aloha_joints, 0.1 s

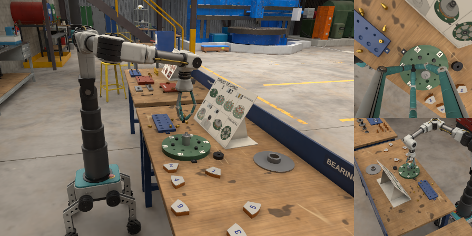R joints 101 80 -111 93 -89 79 -86, 456 -470 953, 0 1 -100, 15 -99 -1, 10, tips 0 -10 198, 10 6 199, -11 7 199. Torso joints 418. Base. Camera 66 -1620 1434, 28 89 -37, 96 -29 1
[1.757, 1.397, -1.930, 1.627, -1.552, 1.379, -1.501, 0.06, 0.000, -0.010, 0.198, 0.010, 0.006, 0.199, -0.011, 0.007, 0.199, 0.418, 0.000, 0.000, 0.000]

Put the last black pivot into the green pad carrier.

[1.731, 1.509, -1.914, 1.527, -1.560, 1.377, -1.620, 0.00, 0.000, 0.004, 0.193, -0.009, -0.005, 0.190, 0.009, -0.006, 0.190, 0.418, 0.000, 0.000, 0.000]
